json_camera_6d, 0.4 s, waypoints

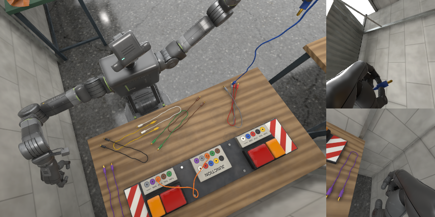R -447 301 698, 4 31 95, 3 95 -31, 15, tips 17 26 106, 17 68 108, 6 43 74, -10 40 67, -22 39 60. L 325 -232 317, 62 77 -12, 61 -37 70, 2, tips 18 -34 106, 18 -57 108, 6 -46 62, -11 -44 55, -23 -42 51. Base. Camera 1781, -4 -31 -95
{"right": {"position": [-0.447, 0.301, 0.698], "rotation": [0.999, -0.038, -0.031, 0.027, 0.950, -0.310], "gripper": 0.015, "thumb": [0.017, 0.026, 0.106], "index": [0.017, 0.068, 0.108], "middle": [0.006, 0.043, 0.074], "ring": [-0.010, 0.040, 0.067], "little": [-0.022, 0.039, 0.060]}, "left": {"position": [0.325, -0.232, 0.317], "rotation": [-0.496, 0.512, 0.701, 0.606, -0.375, 0.702], "gripper": 0.002, "thumb": [0.018, -0.034, 0.106], "index": [0.018, -0.057, 0.108], "middle": [0.006, -0.046, 0.062], "ring": [-0.011, -0.044, 0.055], "little": [-0.023, -0.042, 0.051]}, "base": [0.000, 0.000, 0.000]}

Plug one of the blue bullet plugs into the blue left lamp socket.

{"right": {"position": [-0.447, 0.301, 0.698], "rotation": [0.999, -0.038, -0.032, 0.027, 0.950, -0.311], "gripper": 0.015, "thumb": [0.017, 0.026, 0.106], "index": [0.017, 0.068, 0.107], "middle": [0.006, 0.043, 0.074], "ring": [-0.010, 0.040, 0.067], "little": [-0.021, 0.039, 0.059]}, "left": {"position": [0.325, -0.232, 0.317], "rotation": [-0.496, 0.513, 0.701, 0.606, -0.374, 0.702], "gripper": 0.000, "thumb": [0.019, -0.046, 0.100], "index": [0.022, -0.044, 0.100], "middle": [0.006, -0.046, 0.062], "ring": [-0.010, -0.044, 0.055], "little": [-0.022, -0.042, 0.050]}, "base": [0.000, 0.000, -0.001]}
